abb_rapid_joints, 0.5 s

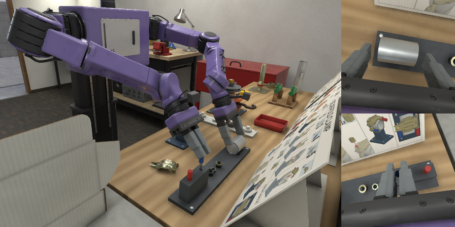R joints 95 39 62 99 -123 -64 -72, 640 -175 128, 70 -6 -71, -9 -100 -1, 11. L joints 80 25 78 81 35 70 51, 629 82 66, 48 0 -88, 0 -100 0, 94. Torso joints 792. Base. Camera 885 -646 460, -56 73 -39, 79 62 4
T_ROB_R: MoveAbsJ [95.2,39.1,62.3,99.2,-123.3,-63.8,-71.6], vmax, fine, tool0;
T_ROB_R: g_MoveTo 11.5;
T_ROB_L: MoveAbsJ [80.0,24.5,77.5,81.4,35.5,70.1,51.2], vmax, fine, tool0;
T_ROB_L: g_MoveTo 93.7;
Set_torso [792.4];
Set_base [0.0,0.0,0.0];

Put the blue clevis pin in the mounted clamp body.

T_ROB_R: MoveAbsJ [99.4,45.9,66.3,106.2,-109.0,-64.1,-69.3], vmax, fine, tool0;
T_ROB_R: g_MoveTo 0.0;
T_ROB_L: MoveAbsJ [76.3,20.9,77.5,73.3,35.5,65.5,50.5], vmax, fine, tool0;
T_ROB_L: g_MoveTo 53.7;
Set_torso [793.5];
Set_base [-0.2,0.0,0.0];
